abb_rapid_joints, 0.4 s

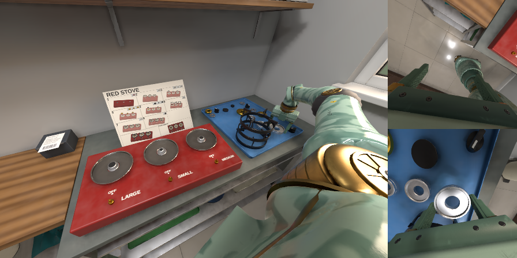R joints 104 85 -134 36 -83 83 3, 253 -792 61, 0 -1 -100, -99 -14 0, 79. L joints 157 72 -131 121 153 -120 85, 357 354 295, 0 0 -100, 0 -100 0, 110. Torso joints 346. Base. Head -41 40. Camera 128 -56 533, 58 -50 -64, -65 -76 0
T_ROB_R: MoveAbsJ [103.7,84.6,-133.6,35.6,-82.6,82.9,3.3], vmax, fine, tool0;
T_ROB_R: g_MoveTo 79.2;
T_ROB_L: MoveAbsJ [157.3,72.4,-131.4,121.4,153.3,-119.5,84.8], vmax, fine, tool0;
T_ROB_L: g_MoveTo 110.0;
Set_torso [346.5];
Set_base [0.0,0.0,0.0];
Set_head [-40.6,39.9];

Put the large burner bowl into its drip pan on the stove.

T_ROB_R: MoveAbsJ [126.1,93.7,-114.6,49.4,-131.3,112.9,-4.7], vmax, fine, tool0;
T_ROB_R: g_MoveTo 69.1;
T_ROB_L: MoveAbsJ [157.3,72.5,-131.4,121.4,153.3,-119.6,84.8], vmax, fine, tool0;
Set_base [-0.1,0.0,0.0];
